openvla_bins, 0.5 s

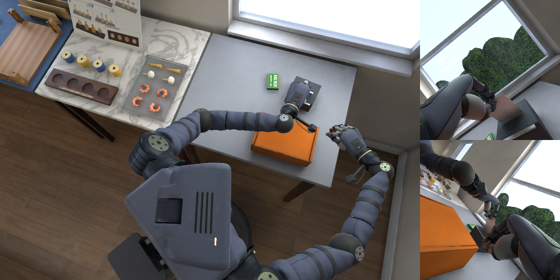R 476 -20 1075, -27 -25 93, -43 -83 -35, 0, tips 15 42 124, 22 51 126, 4 51 125, -12 51 122, -28 53 109. L 389 -207 1119, 38 -33 86, -30 84 45, 0, tips 15 -42 123, 23 -52 126, 6 -53 124, -10 -42 56, -22 -42 51. Base. Camera 2010, -7 -34 -94

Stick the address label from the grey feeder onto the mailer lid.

128 128 128 128 128 128 0 128 128 128 128 128 128 128 128 128 128 128 128 128 128 128 110 151 85 133 128 118 0 128 128 128 128 128 128 128 128 128 128 128 128 128 128 128 128 128 128
